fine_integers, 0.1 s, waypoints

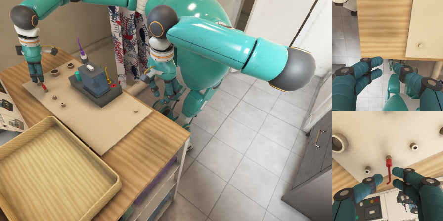R 657 -186 930, 23 -6 -97, 24 97 0, 15, tips 0 -17 146, 12 16 147, -12 16 147. L 375 262 1015, -1 0 -100, 22 -98 0, 17, tips 0 18 146, 12 -16 147, -12 -16 146. Base. Camera 646 604 1451, -43 -49 -76, -78 62 4
65749,-18619,92996,3482,28848,-450,1532,0,-1678,14559,1152,1569,14657,-1151,1560,14672,37457,26244,101543,31209,3400,-92,1691,0,1772,14563,1152,-1618,14668,-1151,-1641,14620,0,0,0

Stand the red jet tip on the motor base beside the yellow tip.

65652,-18606,91497,3480,28829,-449,1526,0,-1619,14554,1152,1581,14653,-1152,1571,14667,37445,26271,101567,31208,3405,-94,1733,0,1790,14570,1151,-1701,14684,-1152,-1696,14624,29,2,-6
